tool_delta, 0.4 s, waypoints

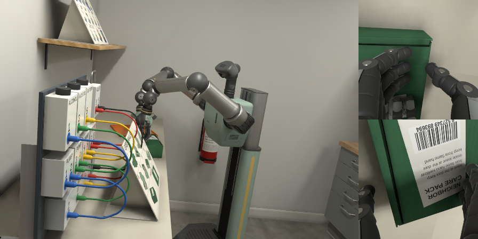R -164 533 1865, 11 95 -30, 25 -32 -91, 126, tips 0 -76 145, 23 74 147, 0 74 147, -23 72 147. L -156 508 1713, -14 99 -4, -96 -15 -25, 21, tips 0 20 145, 23 -18 147, 0 -19 146, -23 -18 146. Base. Camera 1451, 3 21 98, 99 -13 0

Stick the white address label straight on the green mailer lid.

R507484492502507486500t500500500i500500500m500500499r500502500 L500498512500500500504t500500501i500495502m500496503r500492502 B500500500
